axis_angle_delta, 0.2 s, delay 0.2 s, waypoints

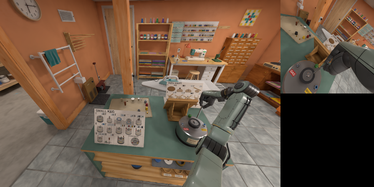R 744 256 347, 1 5 -100, 32 94 5, 0, tips 19 46 148, 21 69 150, 8 54 75, -13 51 67. Base. Head 57 36. Camera 78 74 830, 44 68 -59, 84 -54 0

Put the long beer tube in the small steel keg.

position: 4.5 -5.6 -3.4; rotation: -0.03 -0.59 0.81 0.9; gripper: 0.0; thumb: 0.1 0.6 -0.2; index: 0.1 -0.6 -0.2; middle: 0.0 -0.1 0.1; ring: 0.0 -0.1 0.1
base: 0.0 0.0 0.0
head: -0.1 0.0
